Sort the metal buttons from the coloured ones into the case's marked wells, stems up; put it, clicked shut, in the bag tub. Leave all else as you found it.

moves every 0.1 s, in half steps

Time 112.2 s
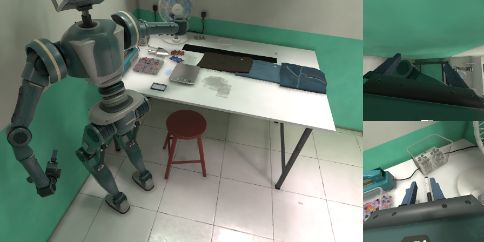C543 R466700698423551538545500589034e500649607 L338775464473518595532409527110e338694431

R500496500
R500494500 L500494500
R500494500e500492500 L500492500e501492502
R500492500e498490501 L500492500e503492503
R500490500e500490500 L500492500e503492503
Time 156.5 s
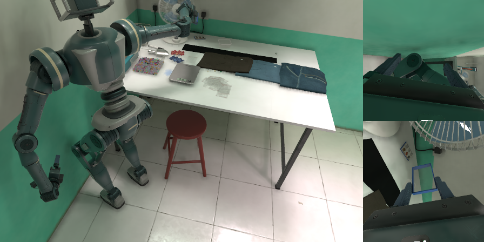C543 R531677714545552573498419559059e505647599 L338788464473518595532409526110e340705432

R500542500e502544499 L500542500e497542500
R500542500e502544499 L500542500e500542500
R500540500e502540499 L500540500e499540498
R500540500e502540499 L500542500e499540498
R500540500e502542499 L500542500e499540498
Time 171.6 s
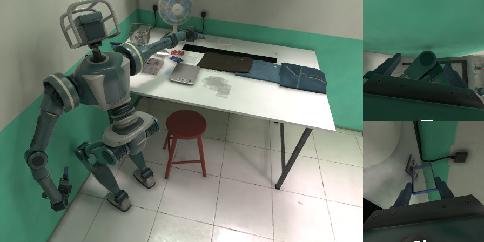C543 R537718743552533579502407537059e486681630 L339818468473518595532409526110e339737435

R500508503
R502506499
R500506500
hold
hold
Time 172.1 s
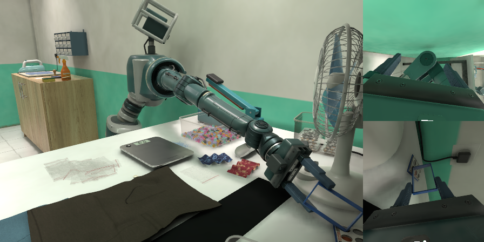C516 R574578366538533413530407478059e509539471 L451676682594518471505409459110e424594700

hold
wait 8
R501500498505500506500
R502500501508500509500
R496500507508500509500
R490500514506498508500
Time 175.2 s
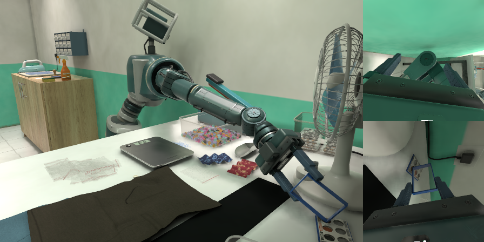C516 R570576372535544417541413471059e498535468 L451676682594518471505409459110e424594700

R490486478499504498500
R481498459495506494500
R478506449494506492500
R477504451494506492500
R485504466
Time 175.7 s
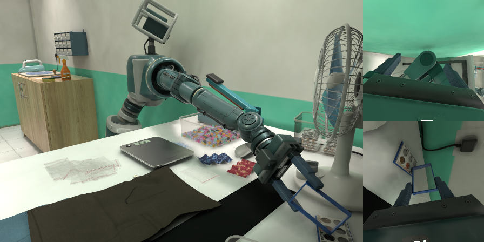C516 R565575361533539414535410473059e505538470 L451675682594518471505409459110e424594700

R496506484
R499508496500502500500
R498512501
R493510510505502506500
R490500518508502509500
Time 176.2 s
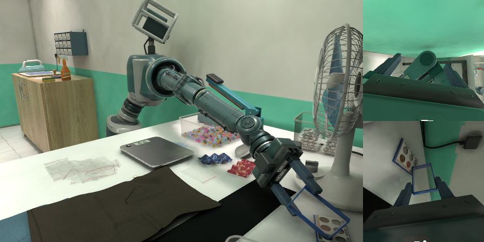C516 R564576361531541414536411471059e508539471 L451676682594518471505409459110e424594700

R491498524511502512500e452486485
R490496526511500512500e453490490
R490496526511500512500e462492493
R491496524509502511500
R493498515
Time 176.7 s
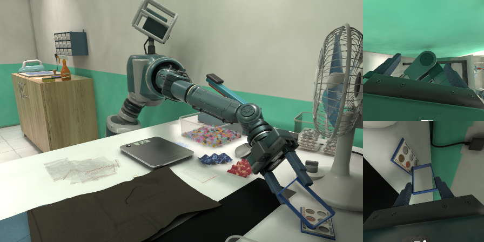C516 R561575368526550417544418464059e498536468 L451676682594518471505409459110e424594700

hold
R500500500
hold
hold
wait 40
R494502505499504498500
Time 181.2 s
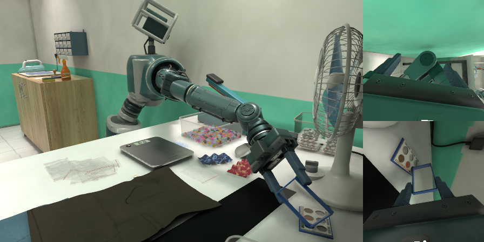C516 R561575368525550417543418463059e497536468 L451676682594518471505409459110e424594700

R489504507495510494500
R485504508494512494500
R487504509494512494500
R489504509494514494500
R489504509494516494500
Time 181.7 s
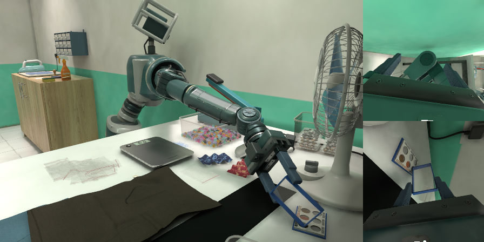C516 R558576370518543412534413464059e494535468 L451676682594518471505409459110e424594700

R488502511495520494500
R488502513495522496500
R490502514495522496500
R490504514495520496500
R493502508499512498500
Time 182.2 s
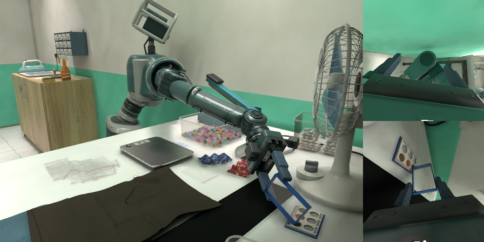C516 R555577373504538408524410464059e495535468 L451676682594518471505409459110e424594700

hold
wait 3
R500502500
R500504500
hold
hold
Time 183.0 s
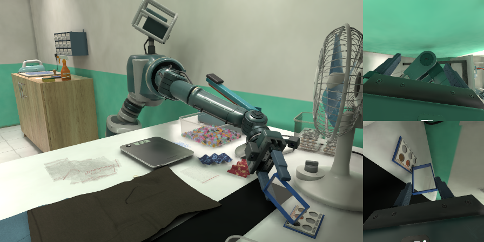C516 R554577373503538408523410463059e495535468 L451676682594518471505409459110e424594700

hold
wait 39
R500502500
R501500502509502505500
R503498505514504508500
R503498509514504508500
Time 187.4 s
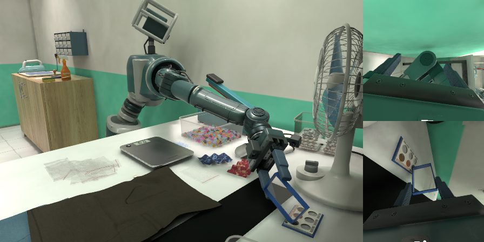C516 R555576374500543410525413459059e497535468 L451676682594518471505409459110e424594700

R500500513510506507500
R497500516507508504500
R497498516506508502500
R500490508506502502500
R499480502504496501500
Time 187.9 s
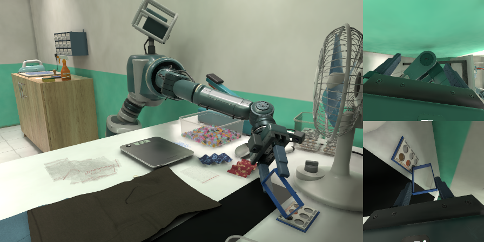C516 R554575377494548412526416452059e497535468 L451676682594518471505409459110e424594700

R491462508502488501500
R485450516502482501500e437492493
R486462512
R496486505500496500500
hold
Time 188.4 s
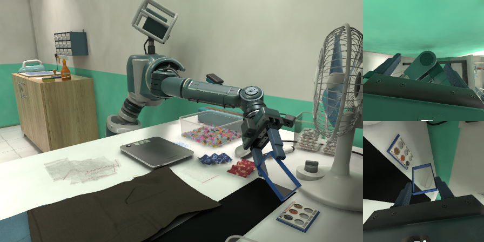C516 R552566380502550413531417453059e488533467 L451676682594518471505409459110e424594700

hold
hold
hold
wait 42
R503510497511502478500
R507520496522506454500
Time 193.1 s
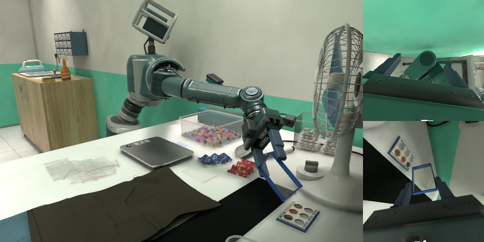C516 R553567379505552415526417451059e488534467 L451676682594518471505409459110e424594700

R508524494525510445500
R510524495526510443500
R512522495525510445500e484522499
R512522495525510445500e487526500
R512522495525510445500e487528500
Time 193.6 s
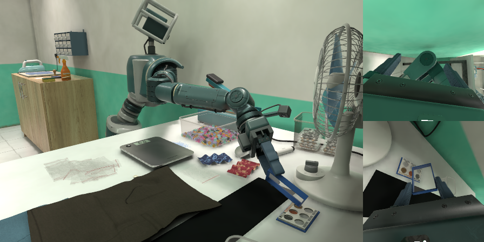C516 R555573378525563426484427433059e484539467 L451676682594518471505409459110e424594700

R511522497525510445500e485528502
R511522497525510445500e487532502
R512522495525512445500e493536502
R512524495523512444500e493540504
R512524495523512446500e494540506
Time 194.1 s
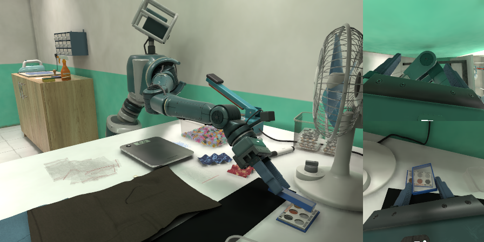C516 R559580377553558438444468423059e481548468 L451675682594518471505409459110e424594700

R510522495522514448500e498544508
R507522496521514450500
R507514498514508469500
hold
hold
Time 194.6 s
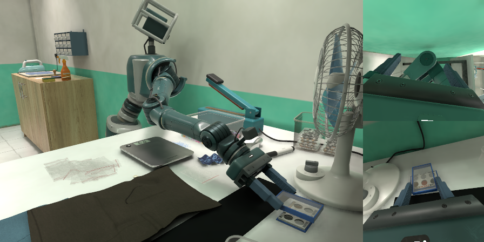C516 R561584376565547440432500426059e481556470 L451675682594518471505409459110e424594700

hold
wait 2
R500498500
hold
R499498502
hold
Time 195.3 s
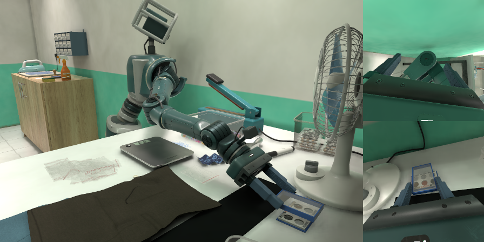C516 R561584376565547440432500426059e481556470 L451676682594518471505409459110e424594700

R498500499
hold
hold
hold
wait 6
R504510499
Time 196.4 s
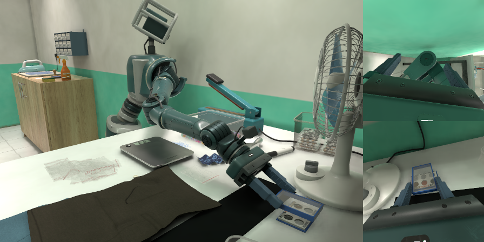C516 R560584376565547440432500426059e481556470 L451676682594518471505409459110e424594700

R507518498
R505518497
R501514498500502500540
R500508500500502500540
R500504500500500500540
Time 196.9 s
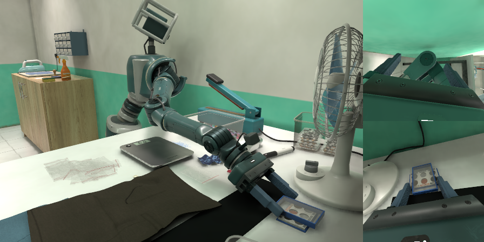C516 R561587376565547440432500427069e482557470 L451676682594518471505409459110e424594700

R498500499500500500540
R498500499500500500532
hold
hold
R500500500
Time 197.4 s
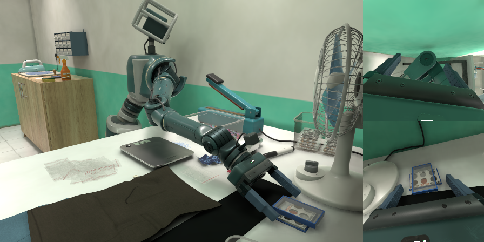C516 R561587376565547440432500427110e482557470 L451676682594518471505409459110e424594700

hold
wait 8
R507502492
R515504486
R520504483
R517504484
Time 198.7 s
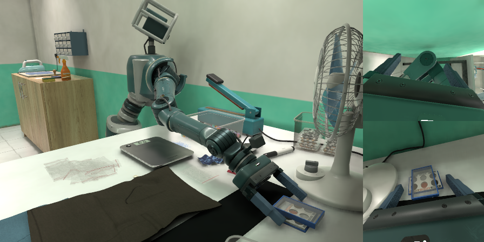C516 R564588373565547440432500427110e489557470 L451676682594518471505409459110e424594700

R509504490
R503504497
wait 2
R500500500500500500460
R500502500500500500460
R500500500500500500460
hold
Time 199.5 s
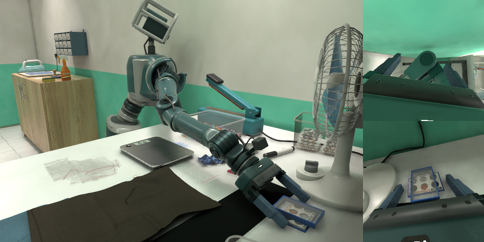C516 R565589372565547440432500427110e492557470 L451676682594518471505409459110e424594700

hold
hold
R500500500500500500460
R500500500500500500460
R500500500500500500490
R500500500500500500490
R500500500500500500490
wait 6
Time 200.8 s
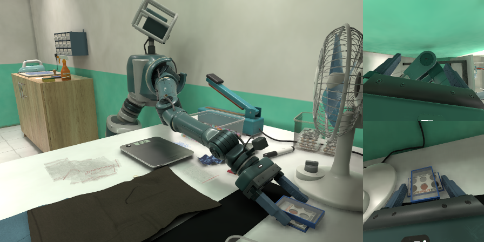C516 R565589372565547440432500427089e492557470 L451676682594518471505409459110e424594700

R500496500
R498492501
R494486505
R491482508
R491480510
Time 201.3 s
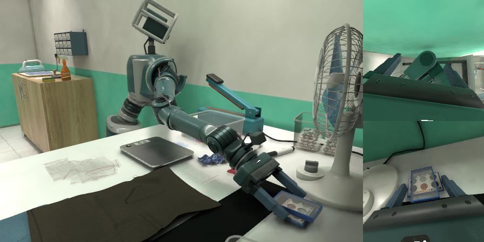C516 R564586373565547440432500427089e489556470 L451676682594518471505409459110e424594700

R491480508
R494488505
hold
hold
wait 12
R500494500 L500494500
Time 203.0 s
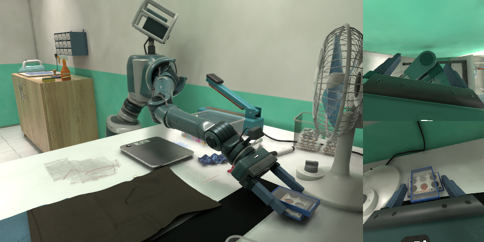C516 R563584374565547440432500427089e485555469 L451676682594518471505409459110e424594700

R500480500e500484500 L500482500e500482500
R500464500e500468500 L500466500e501466498
R500454500e498456499 L500454500e499454502
R498450499e496454499 L500448500e499448510
R500450500e498454499 L500450500e500450508
